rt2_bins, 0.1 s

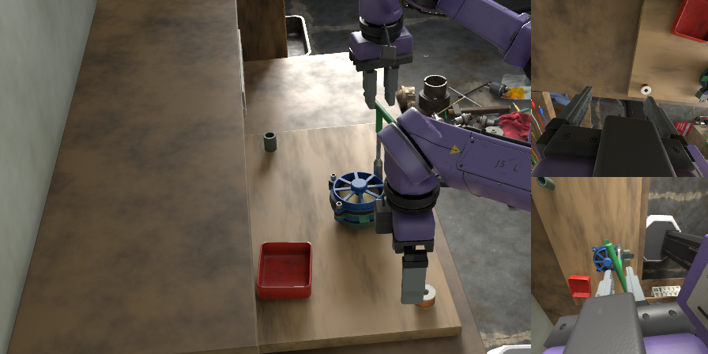R 411 -113 244, 0 1 -100, -98 -21 0, 24. L 410 261 206, 0 0 -100, 0 -100 0, 94. Base. Camera 538 1027 982, 6 -78 -62, -100 -1 -7

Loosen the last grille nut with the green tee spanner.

0 128 128 128 129 128 85 189 128 128 128 128 128 128 0 128 128 128
